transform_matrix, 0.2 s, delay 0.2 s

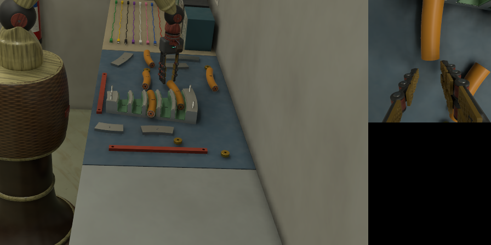R 579 248 47, -1 -1 -100, -88 -47 1, 40. Base. Camera 642 -1599 935, 1 86 -51, 99 4 10
matrix: 0.471 -0.882 -0.010 0.579 -0.882 -0.471 -0.007 0.248 0.001 0.012 -1.000 0.047; gripper: 0.040
base: 0.000 0.000 0.000

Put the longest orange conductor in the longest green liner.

matrix: 0.457 -0.889 -0.010 0.595 -0.889 -0.457 0.001 0.234 -0.005 0.008 -1.000 0.047
base: 0.000 0.000 0.001
